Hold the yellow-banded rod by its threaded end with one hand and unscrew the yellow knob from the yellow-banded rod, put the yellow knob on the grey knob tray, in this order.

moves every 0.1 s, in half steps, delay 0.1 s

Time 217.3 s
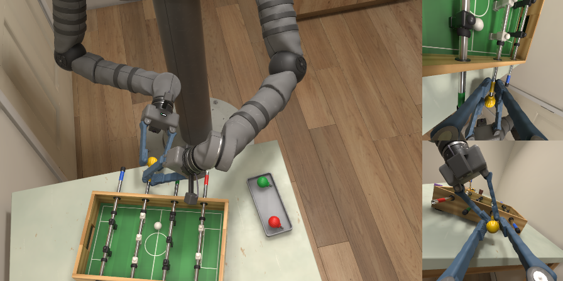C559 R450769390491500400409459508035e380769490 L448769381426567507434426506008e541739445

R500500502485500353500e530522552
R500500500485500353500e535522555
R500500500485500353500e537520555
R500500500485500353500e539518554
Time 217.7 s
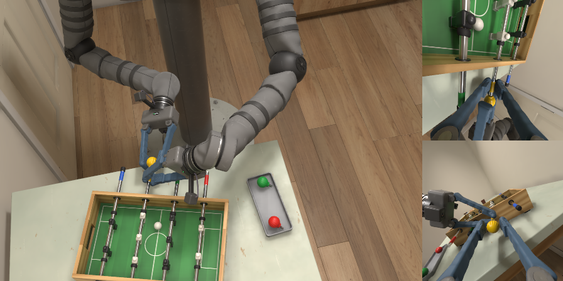C559 R450768390491500400411546508035e385773499 L448769381426567507434426506008e542739445

R500500502485500353500e540514552
R500500502485502353500e543512548
R500500500485502353500
R500502500485500353500
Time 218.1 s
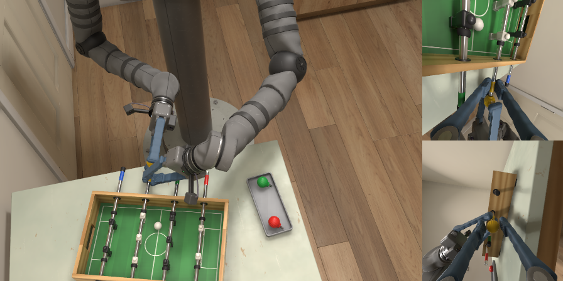C559 R450768390491500400480598502035e392776509 L448769381426567507434426506008e542739445

R500500500485500353500
R500500502485500353500e546504543
R500500500485500353500e547502539
R500500500485500353500e545500537
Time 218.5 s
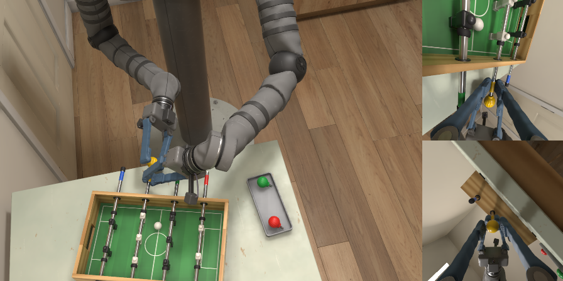C559 R450768390491500400564577494035e401777517 L448769381426567507434426506008e542739445

R500502500485500353500e547498537
R500500500486500351500e548496535
R498500500486500351500e546496533
R500500502485500353500e546494531
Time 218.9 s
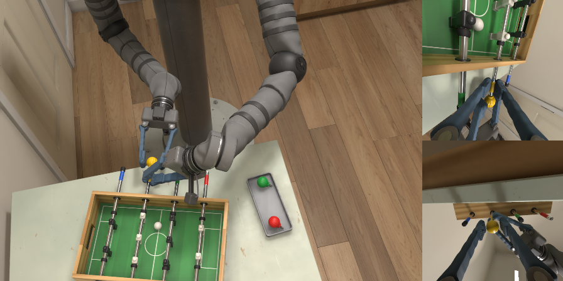C559 R450768390491500400600497491035e409777523 L448769381426567507434426506008e541739445

R500500502485502353500e545492526
R500500500488500370465
R500500500494500452500
R500500500504500546500
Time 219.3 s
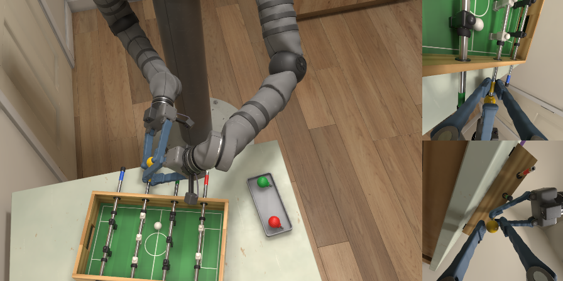C559 R450768390491500400561421494035e417776528 L448769381426567507434426506008e541739445

R500500500511500617500
R500500500513500642500e455508472
R500500500515500647500e450508468
R500500500515500647500e451506464
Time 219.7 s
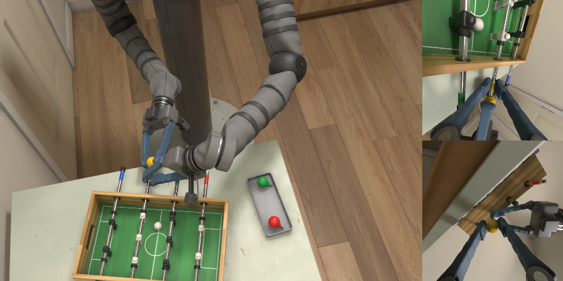C559 R450769390491500400590456492027e413776526 L448769381426567507434426506008e541739445

R500498498515500647500e452504465
R500498498514500649500e453502463
R500498498514500649500e451500461
R500500500515500647500e452498459
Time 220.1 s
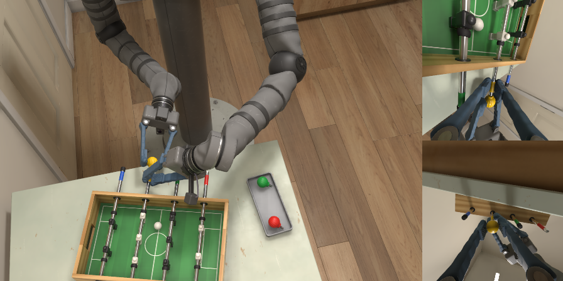C559 R450769390491500400590543492027e404777520 L448769381426567507434426506008e541739445

R500500500515500647500e452496457
R500500498515500647500e453494455
R500500498515500647500e455492453
R500500498515500647500e456490451
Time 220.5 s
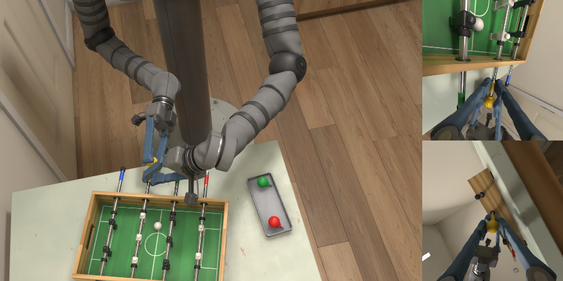C559 R450769390491500400522597498027e396776513 L448769381426567507434426506008e541739445

R500500498515498647500e456488449
R500500498514498649500e456484447
R500500498515500647500e459482446
R500500498515500647500
